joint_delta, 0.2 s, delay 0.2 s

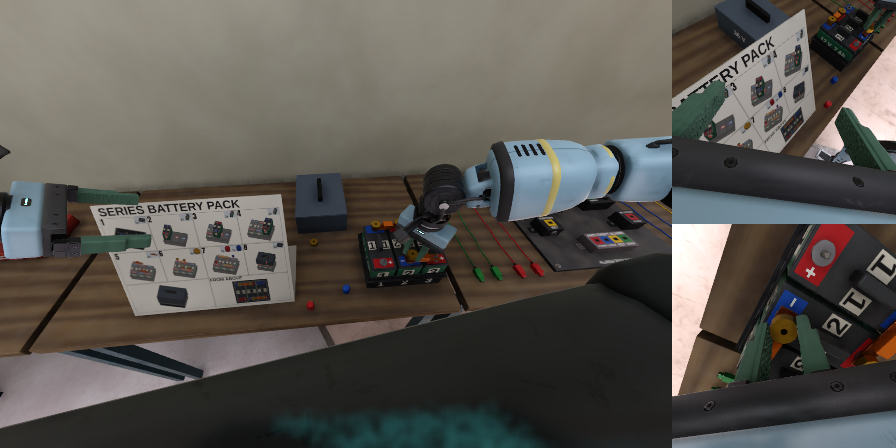R joints 116 56 -122 119 -95 68 -63, 391 -277 138, 1 0 -100, 82 58 0, 25. L joints 48 68 -19 118 -74 64 -29, 446 259 335, 36 -74 -57, -90 -43 -1, 110. Torso joints 492. Base. Camera 123 -17 613, 64 -14 -75, -22 -98 0

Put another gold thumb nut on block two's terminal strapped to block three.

R496501499496495495499476 L501499499500499501501500 B500500500
